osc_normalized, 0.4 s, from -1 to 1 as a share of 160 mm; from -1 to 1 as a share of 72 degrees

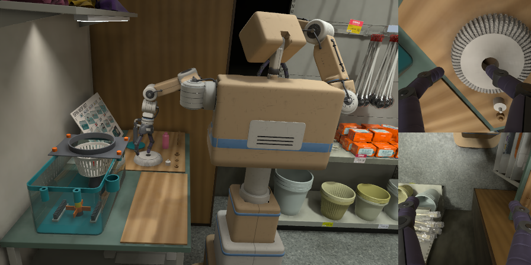R 390 -119 474, 0 0 -100, 0 100 0, 126, tips 0 -74 146, 0 74 147. L 328 501 71, -15 11 -98, 79 -59 -19, 60, tips 0 39 146, 0 -38 147. Base. Camera -992 333 711, 93 -8 -37, -5 -100 7

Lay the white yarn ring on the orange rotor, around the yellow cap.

[0.000, 0.000, 0.000, 0.000, 0.000, 0.000, -1.00, 0.000, 0.000, 0.000, 0.000, 0.000, 0.000, -0.006, 0.000, -0.050, 0.000, 0.000, 0.000, 0.04, 0.000, 0.000, 0.000, 0.000, 0.000, 0.000, 0.000, 0.000, 0.000]
